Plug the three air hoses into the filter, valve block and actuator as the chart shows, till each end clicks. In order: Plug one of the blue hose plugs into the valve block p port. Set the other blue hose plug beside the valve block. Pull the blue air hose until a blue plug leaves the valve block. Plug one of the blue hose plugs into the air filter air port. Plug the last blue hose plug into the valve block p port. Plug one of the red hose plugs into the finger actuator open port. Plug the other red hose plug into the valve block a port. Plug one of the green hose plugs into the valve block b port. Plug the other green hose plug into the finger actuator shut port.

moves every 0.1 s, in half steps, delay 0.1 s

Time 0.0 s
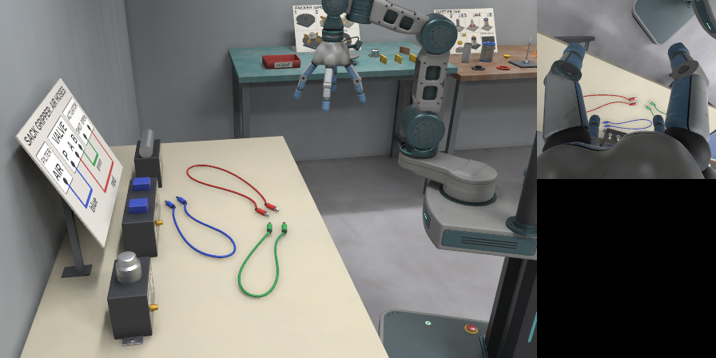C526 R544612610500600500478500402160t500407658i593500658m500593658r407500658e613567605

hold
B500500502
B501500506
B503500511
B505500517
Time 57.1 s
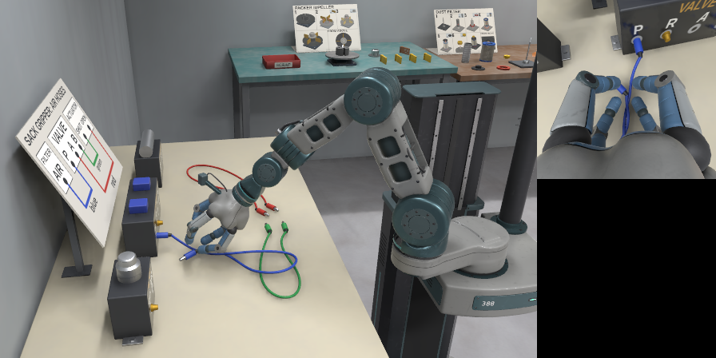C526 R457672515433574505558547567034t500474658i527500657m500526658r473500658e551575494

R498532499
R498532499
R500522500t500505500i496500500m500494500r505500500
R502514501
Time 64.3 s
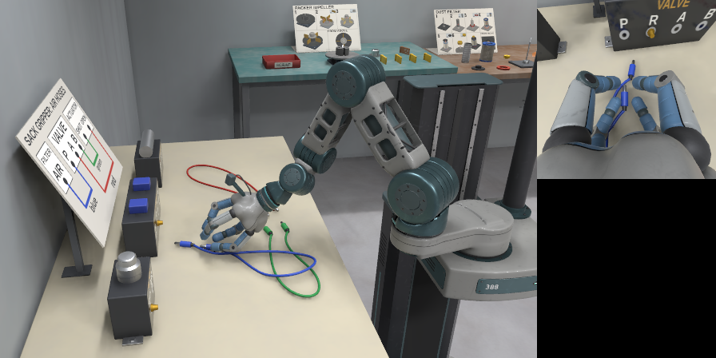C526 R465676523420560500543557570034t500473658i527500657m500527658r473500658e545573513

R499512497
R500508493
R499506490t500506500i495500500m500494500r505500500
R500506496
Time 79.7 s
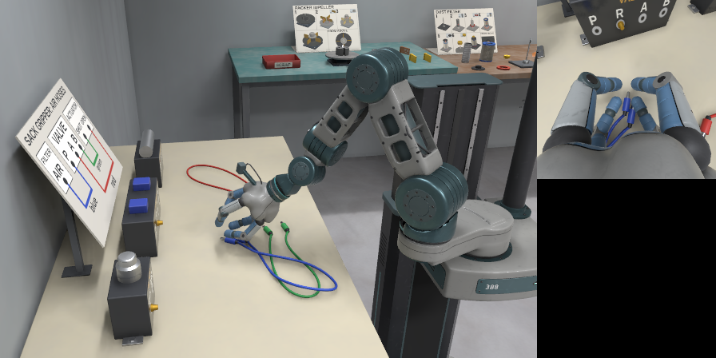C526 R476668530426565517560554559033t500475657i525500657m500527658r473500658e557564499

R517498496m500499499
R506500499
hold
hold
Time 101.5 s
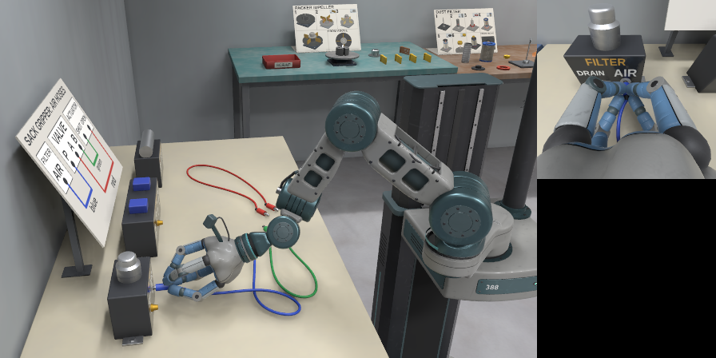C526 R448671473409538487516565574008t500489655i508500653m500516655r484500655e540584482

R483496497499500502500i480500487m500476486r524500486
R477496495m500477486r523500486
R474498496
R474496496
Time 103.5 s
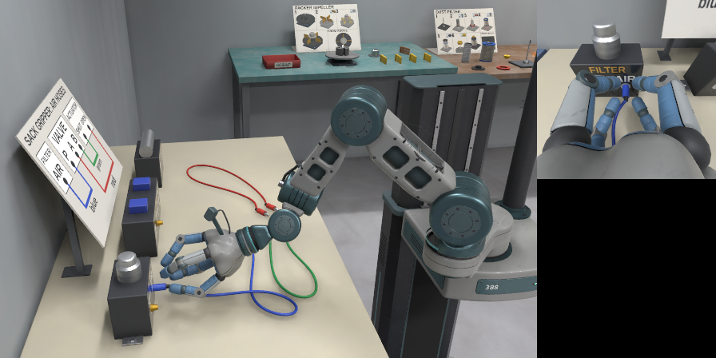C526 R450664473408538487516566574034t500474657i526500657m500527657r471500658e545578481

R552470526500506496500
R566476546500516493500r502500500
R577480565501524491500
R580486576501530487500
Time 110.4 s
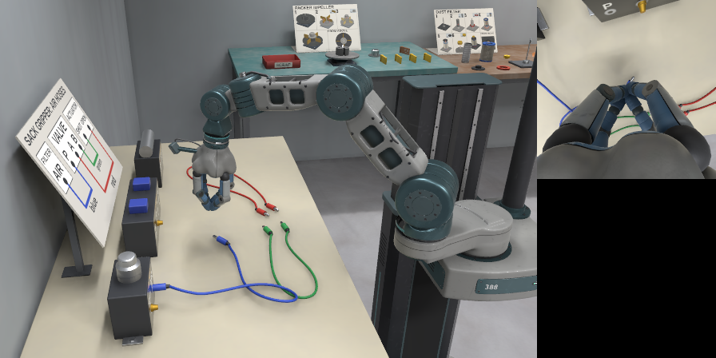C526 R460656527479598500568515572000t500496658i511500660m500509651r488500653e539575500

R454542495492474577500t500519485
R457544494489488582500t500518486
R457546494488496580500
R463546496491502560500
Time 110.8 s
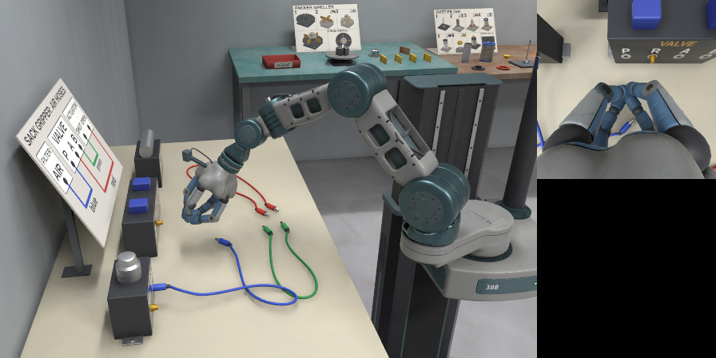C526 R449665525431572489539549578000t500495657i511500660m500508650r488500653e544577505

R471540498494504536500
R482524498497502517500t500499500i495500498m500508507r496500504
hold
Ri494500498m500507506r497500504
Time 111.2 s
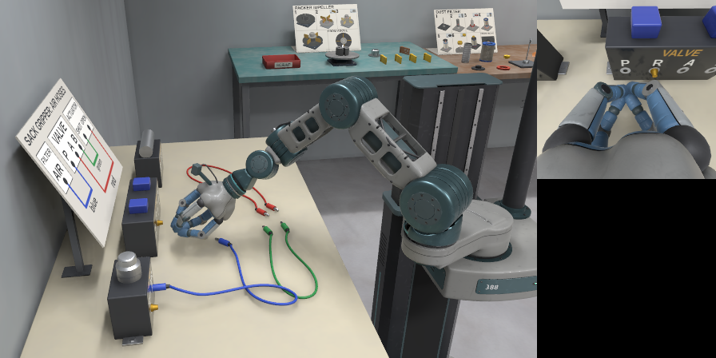C526 R444670525421560489532557576001t500493658i513500660m500513655r485500656e542583509

R503498499499500502500m500501503r501500502
Rm500497501r504500501
R500500500m500496500r505500500
R502498501t500493499i502500497m500501500r500500499
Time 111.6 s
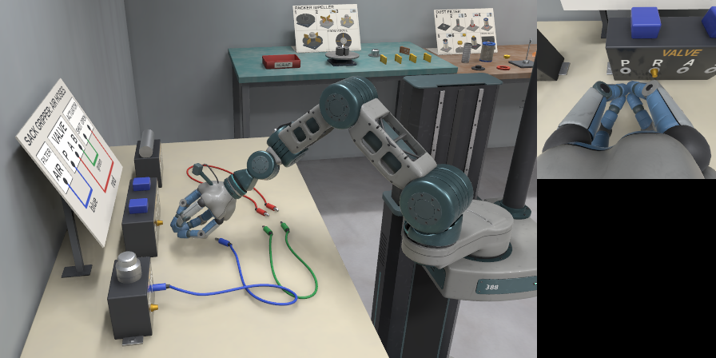C526 R445670525420559488532557576001t500492658i513500661m500513658r486500658e542583509

R521488501500506500500t500483500i514500497m500514500r488500499
R544478501500514500500t500483500m500514500
R568470497501528498500t500488500
R578470496500544496500
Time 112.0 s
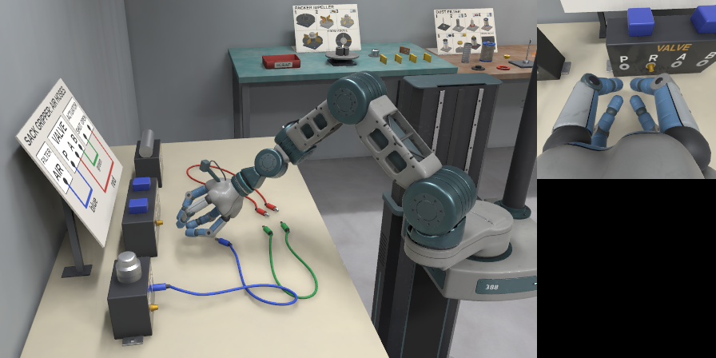C526 R453666525420559497540557572030t500476658i525500658m500525658r475500657e549577503

R581476491499556494500
R579484490499562494500
R579496490500564493500
R576506488500560493500
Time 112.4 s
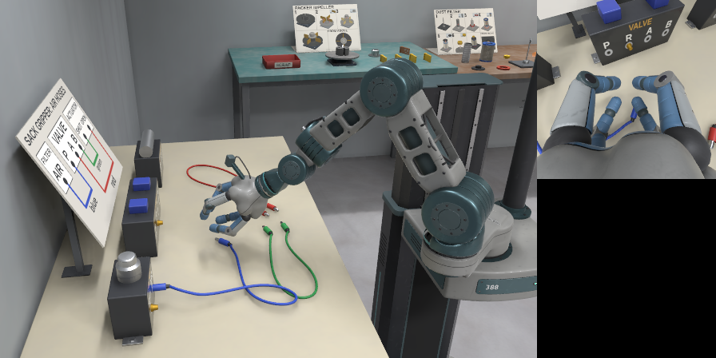C526 R470662524427562529567556548034t500474658i527500658m500527658r474500657e560568483

R555520492500542496500
R531528496501524498500
R513522501501512498500
R504508498
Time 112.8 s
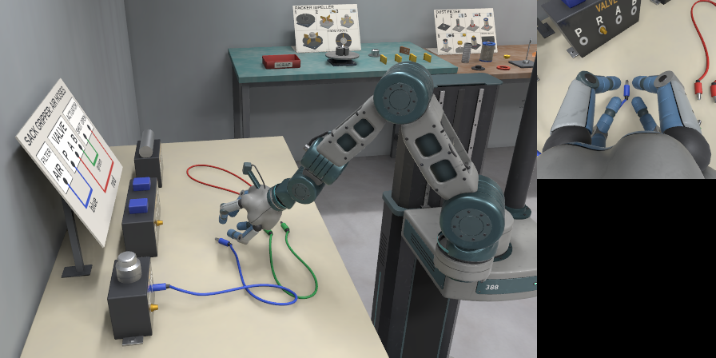C526 R479666524436563543577555533034t500474658i527500658m500527658r474500657e561568476

hold
hold
R488510509
R476520516499502497500
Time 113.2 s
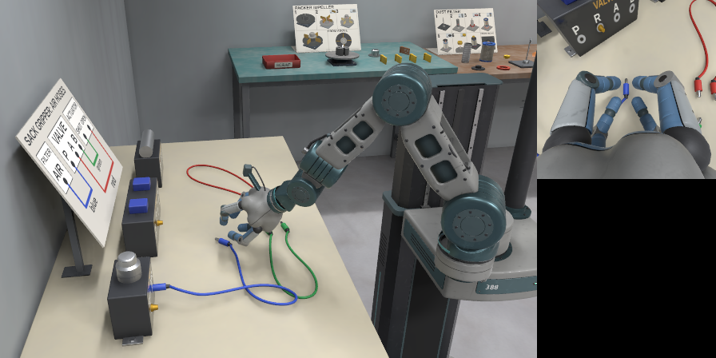C526 R478667524436563544577555533034t500474658i527500658m500527658r474500657e559569476

R470532521497502493500
R471538520495502492500
R479536515
R489530507498500499500
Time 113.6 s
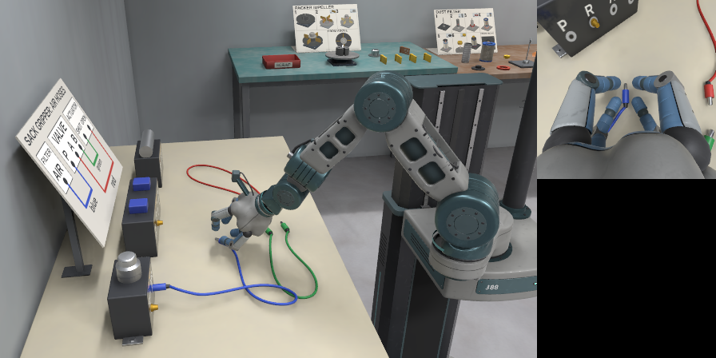C526 R472675528440567543580552530034t500474658i527500658m500527658r474500657e551574480

R499522502
R502514501t500505500i494500500m500495500r505500500
R500510500
R500510500t500505500i494500500m500495500r505500500
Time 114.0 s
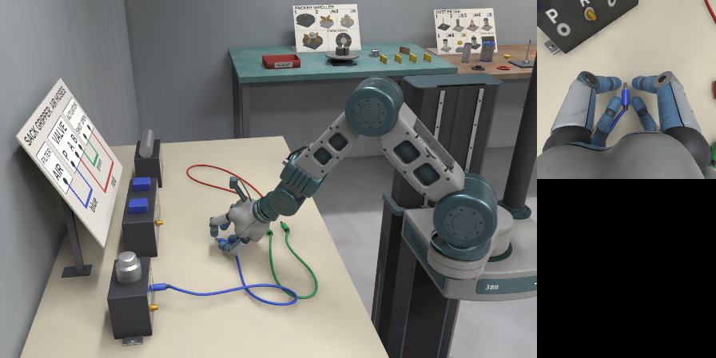C526 R472678528440567543580552530026t500477658i523500658m500523657r477500657e549576482

Rt500506500i494500500m500495500r505500500
Rt500505500i494500500m500501501r499500501
Rt500506500i494500500m500502500r498500500
Rt500506500i494500500
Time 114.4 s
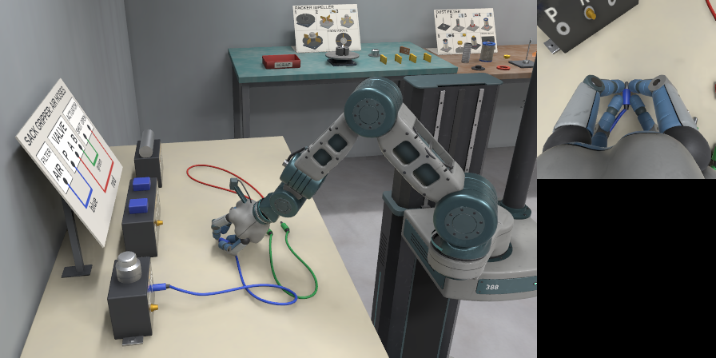C526 R472678528439567543579552531018t500484658i516500658m500521657r479500657e549576482

Rt500506500i494500500
Rt500506500i494500500
Rt500506500i494500500
Rt500502499i497500498m500500501r500500501
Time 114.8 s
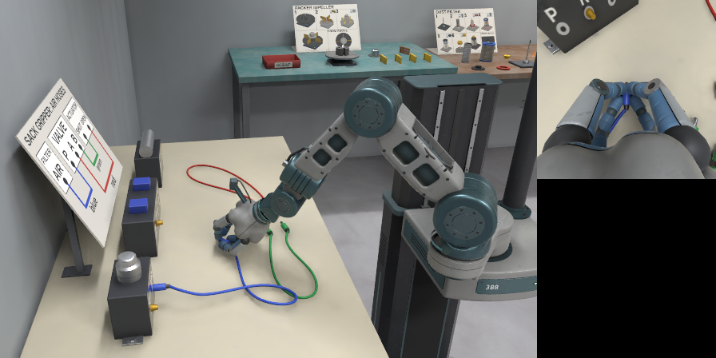C526 R472679528439567543579553531013t500490659i512500659m500521657r479500657e549577482

Rt500506496i490500494m500493497r507500497
Rt500512492i480500487m500483492r517500492
Rt500519488i471500480m500474485r526500485
Rt500518487i471500479m500474484r526500484
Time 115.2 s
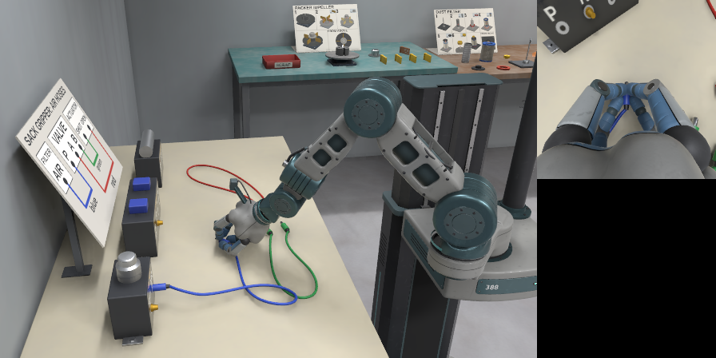C526 R472679528439567543580552530008t500492657i509500657m500519656r481500656e549577482

Rt500518488i472500480
Rt500517489
Rr525500485
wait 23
R500494500
R500484500
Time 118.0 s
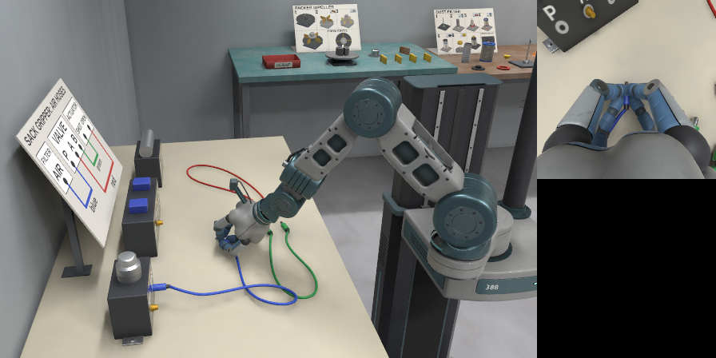C526 R472679528440567543580552530007t500492656i509500657m500518656r481500656e549576482

R500470500
R498462499
R487466499500494500500
R474474496502488501500
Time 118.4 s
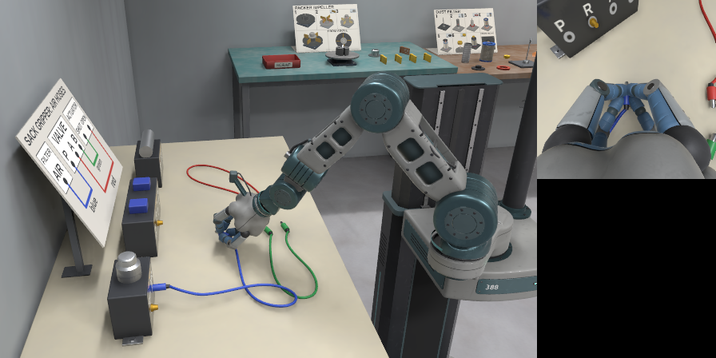C526 R471672528439567542579552532007t500492656i509500657m500518656r481500656e552573481

R469480497502482504500
R466482498502474504500
R469486500501470506500
R471490501501468506500
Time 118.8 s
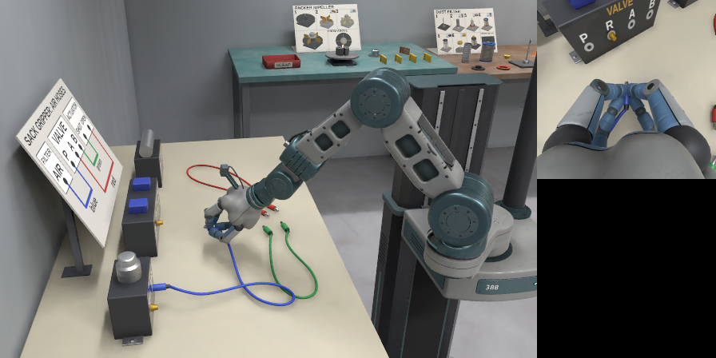C526 R464668527431565532571553545007t500492656i509500657m500518656r481500656e552572485

R472494499501466506500
R472496499501466506500
R472498499500468507500
R472500499500468507500
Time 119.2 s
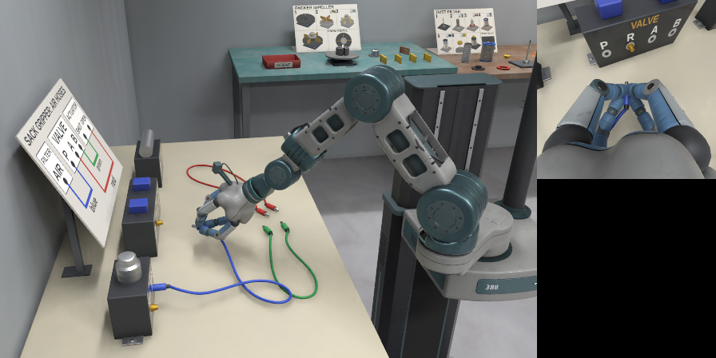C526 R457668526423562515557555561007t500492656i509500657m500518656r481500656e550574494

R472500499500468507500
R469502500499468506500
R463506498499468506500
R462510497499470506500
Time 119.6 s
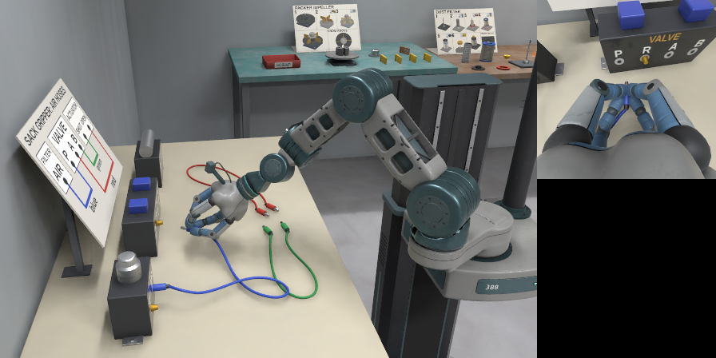C526 R450668525419559497539557572007t500492656i509500657m500518655r482500656e546579505

R464510497500478504500
R472508496499486502500
R485506498
hold
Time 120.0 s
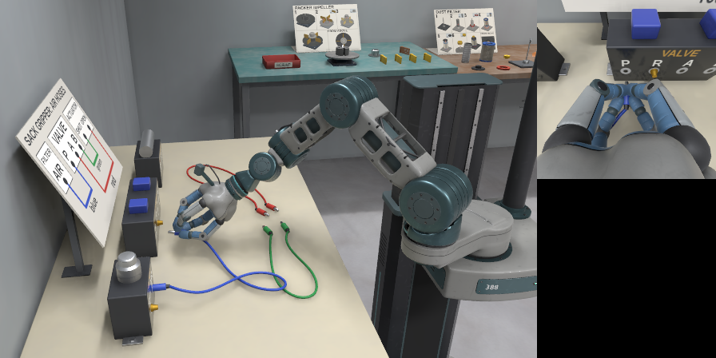C526 R445670524419558488530558576007t500492656i509500657m500518655r482500656e542583510

R500500500
hold
hold
R490498496501498494500
R474498493503496483500
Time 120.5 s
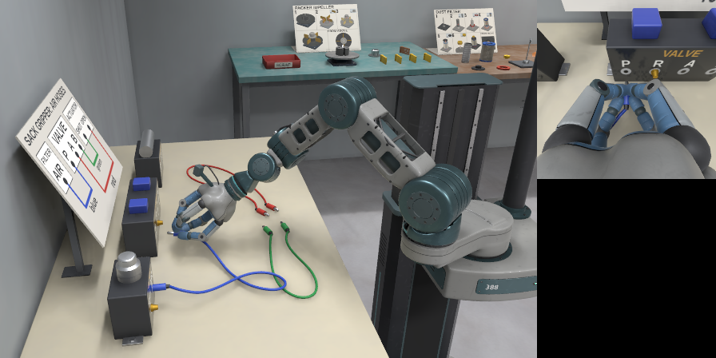C526 R444670524419558488530558576007t500492656i509500657m500518655r482500656e541584510

R468498494503498483500
R474498496
R484498499
R485498498
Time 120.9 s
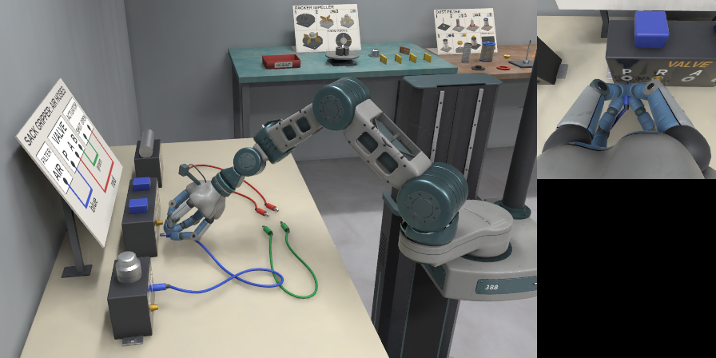C526 R439670523425565488534554577007t500492656i509500657m500518655r482500656e537584508

R482500496
R482500496
R483496497500500500500
R483496497
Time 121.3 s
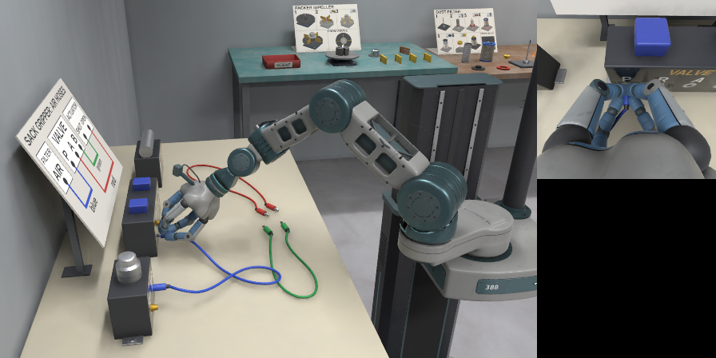C526 R435670523425565488534554577007t500492656i509500657m500518655r482500656e536585508

R487498499
R489498498
hold
Rm500476486
hold
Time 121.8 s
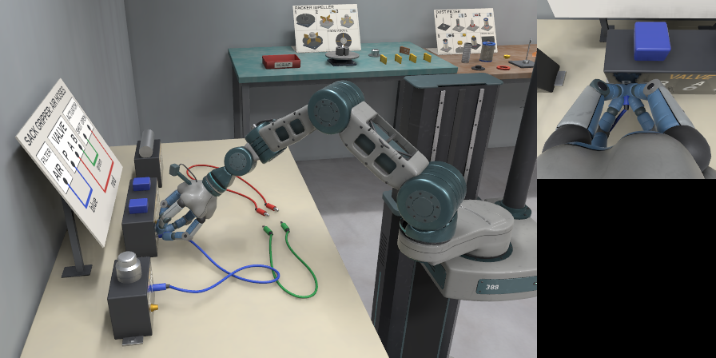C526 R435670523426566488535554577006t500492656i509500657m500518655r481500656e535586508

R492498497t500514491i476500483m500479488r522500487
R494500499t500502496i491500492m500489495r512500494
R498500499t500489500i509500499m500502500r499500500
R501500498t500484502i515500501m500507502r494500502
R507502500498500511500m500507502r494500502
R517506503496500528500t500489503i513500503m500506502
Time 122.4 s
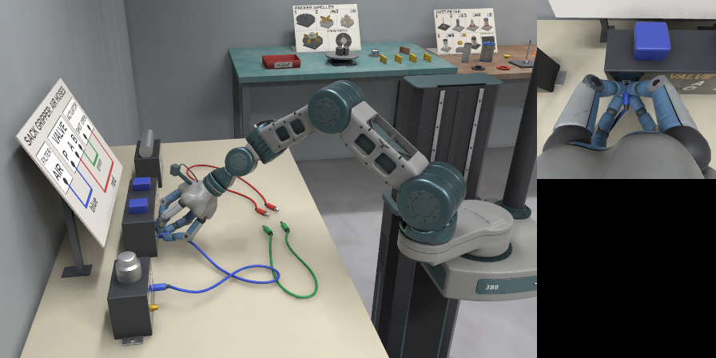C526 R435670523425565488534554577019t500483655i516500655m500522656r478500657e535585508

R524508503493502541500t500501502i499500502m500502501r499500500
R530508505492502542500t500504501i497500501
R525504506495502535500t500505500i495500500
R510504506497502520500m500498499r501500499
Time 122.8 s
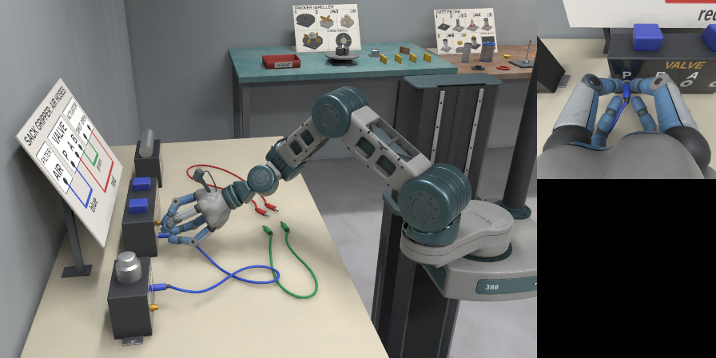C526 R440670523409540487517565574025t500481658i519500658m500525658r476500657e539592515

R501502503t500508496i488500494m500487495r513500495
Rt500503500i497500500m500495500r504500500
R497498501m500497501
R491498499t500499501i500500501m500499500r501500500
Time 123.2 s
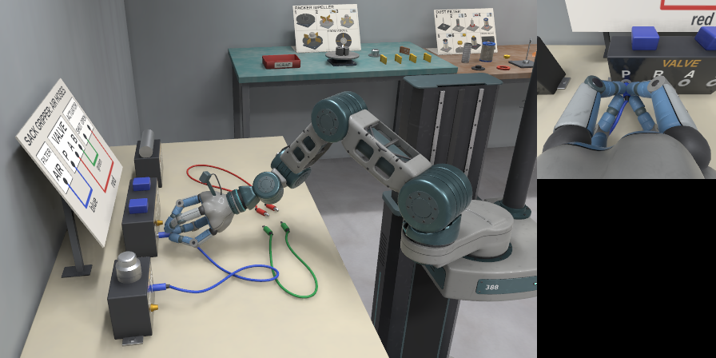C526 R440670524408537487516566574016t500485657i514500656m500520657r479500657e538594516

R485500498t500509495i486500493m500486493r515500493
R482500498t500512494i483500491m500483491r518500491
R479498496t500505498i492500496m500490496r510500496
R477496495t500501500i499500499m500495498r506500498
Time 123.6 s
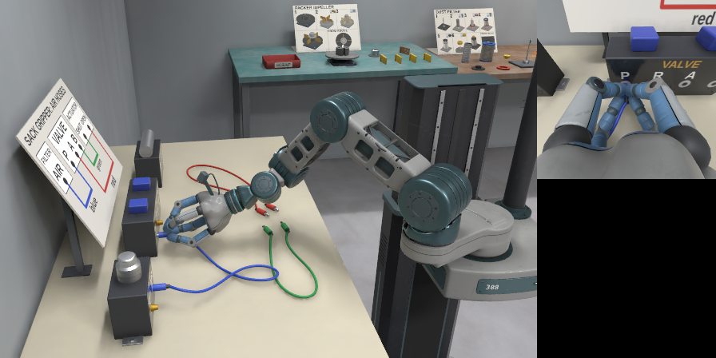C526 R438671524408538487517566574010t500489655i509500654m500518656r481500656e537594516

R475496494i499500500
R475498494r506500498
R488502497t500499500i500500499m500495499r506500498
R508500503t500494501i506500501m500499500r501500499
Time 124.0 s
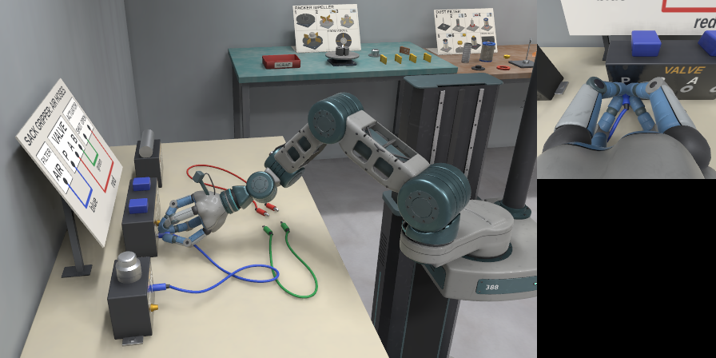C526 R436670523408537487516565574013t500488656i510500655m500520656r479500657e537594515

R515500502t500488501i513500502m500505501r496500500
R517502503t500487501i515500502m500506500r495500500
Rt500491501m500507501r495500501
Ri506500501r496500501
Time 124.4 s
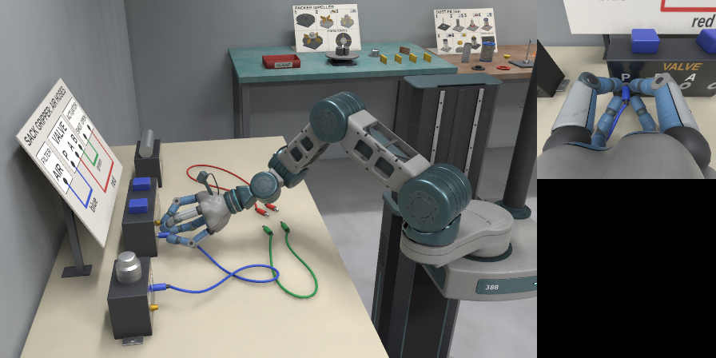C526 R438670524408537487516565574032t500475657i524500657m500525657r475500657e538594516

Rm500502500
hold
Rm500499500r498500500
R504500500t500502499i497500499m500497499r503500499
R509504501t500507497i488500495m500488495r512500495
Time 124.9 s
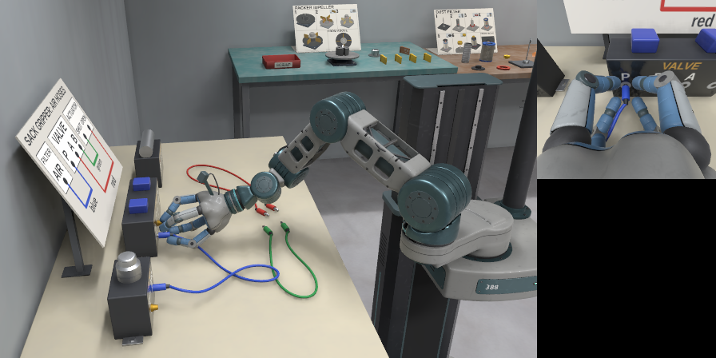C526 R438670524408537487516565574033t500474657i526500658m500526657r473500658e538594516

R511506502498498499500t500503499i495500498m500496498r505500498
R509506501t500508497i487500494m500487494r513500494
R508504503t500504502i501500503m500498503r500500502
R508502503t500506502m500502503r500500502
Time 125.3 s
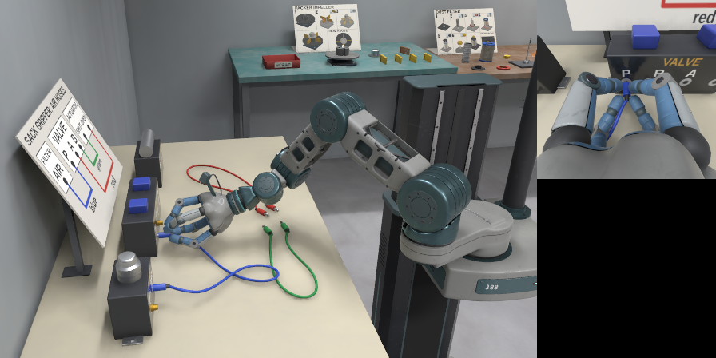C526 R440671524408537486515566574017t500482655i515500654m500518655r481500655e538594517

Rt500500502i503500504m500508503r500500502
Rt500502501i498500502r504500501
Rt500501500i496500500r505500500
Rt500505497i493500496m500490496r507500496
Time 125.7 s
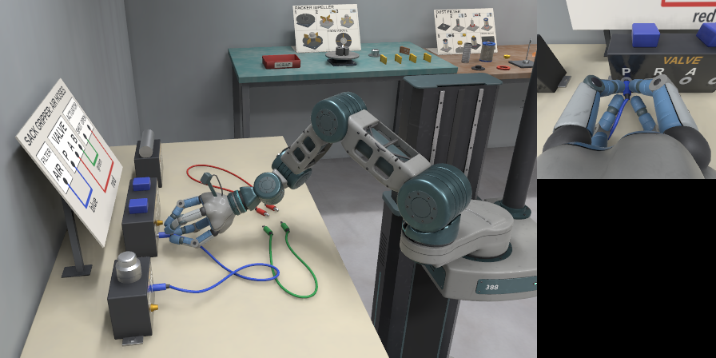C526 R440671523408537486515566573022t500483658i518500658m500525658r481500658e538594517

R501500503t500501500i498500500m500497500r503500499
Rm500496501
Rt500501500i497500499m500497499r506500498
Rt500511495i484500491m500484492r519500491
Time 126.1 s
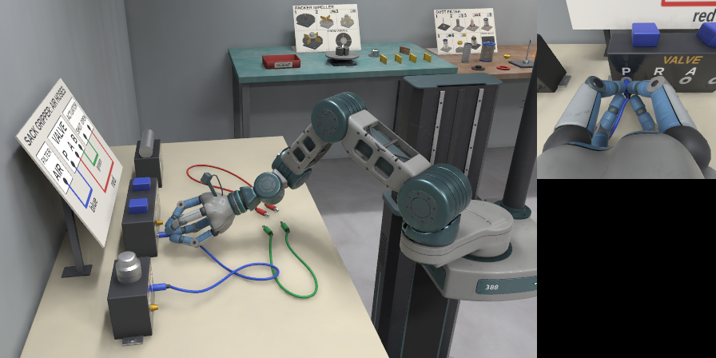C526 R440671524408537486515566573017t500485657i515500657m500521658r483500658e539594517

Rt500499500i501500500m500496500r501500500
R499498502m500495501r499500501
R497498501m500495501
R496500500m500493500
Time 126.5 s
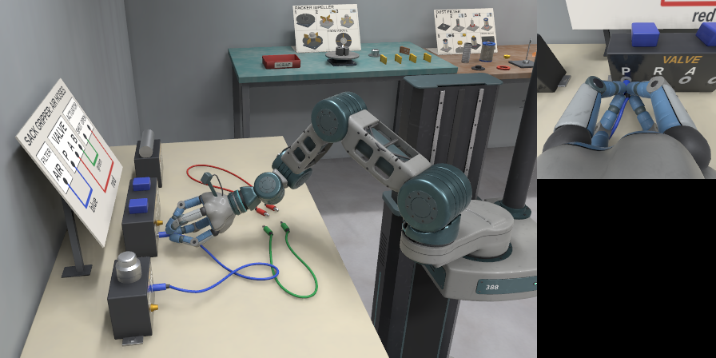C526 R440671524408537486516566573015t500485657i514500657m500519659r483500658e538594517

R493498500m500493499
R489492498m500493498
R483490497m500492496r502500499
R479492496m500492496r503500498
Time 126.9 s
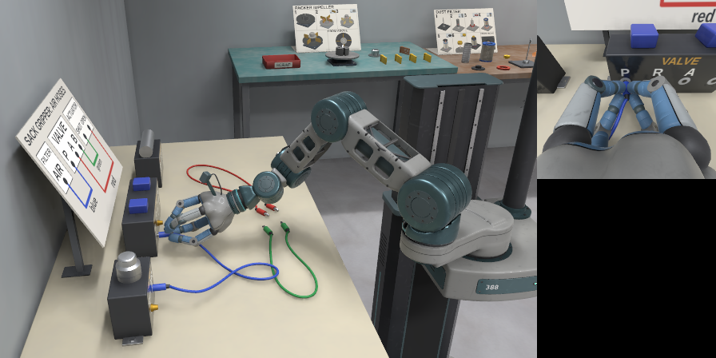C526 R440671524409538486516566573015t500485657i515500657m500518660r482500659e538594517

R475492494m500491496r505500499
R472494492m500491496r507500498
R476498492r510500497
R487498494m500490495r512500495
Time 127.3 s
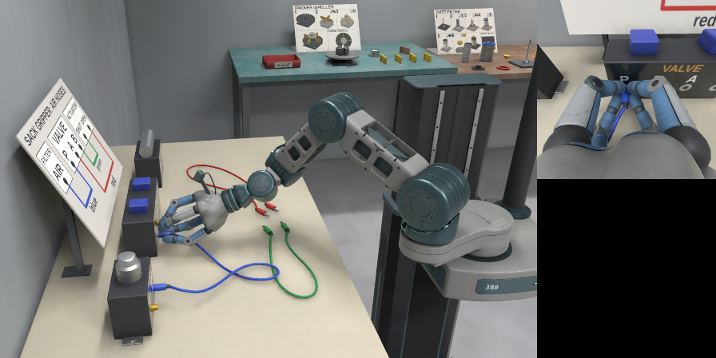C526 R436670524409538486516566574014t500485657i515500657m500518659r477500660e536594516

R498498496t500490500i510500500m500501495r503500495
R510498499t500489501i512500501m500504496r501500495
R521498501m500505496r500500495
R521498504i505500500m500504497r500500496
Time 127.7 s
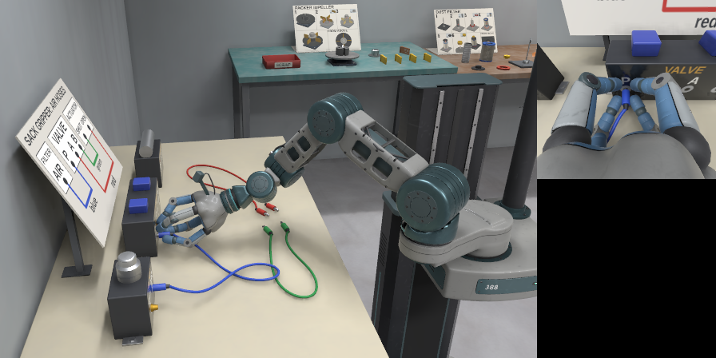C526 R437670523408537486516566574028t500475658i525500658m500522655r477500656e537594516

R511500502t500499500m500503499r499500498
R503500499m500503502
Rm500503503r498500500
Rm500502503r498500501
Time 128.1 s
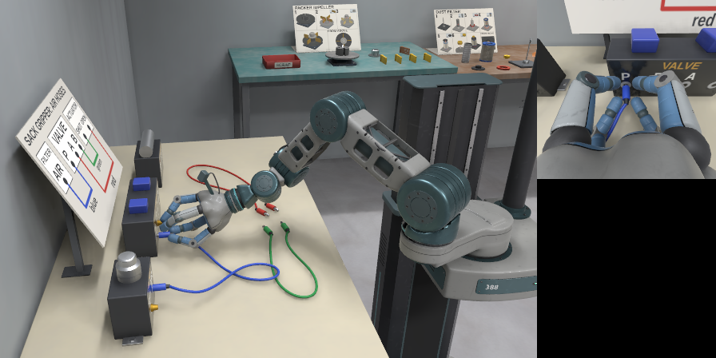C526 R439670524408537486516566574033t500474658i526500657m500526656r476500655e538593516

Rr498500502
R502502501t500502500i498500500m500498501
R506504501r500500502
R508508503t500504499i496500499m500495499r501500500
R509508501503500499500t500501500i499500500m500499500r501500501
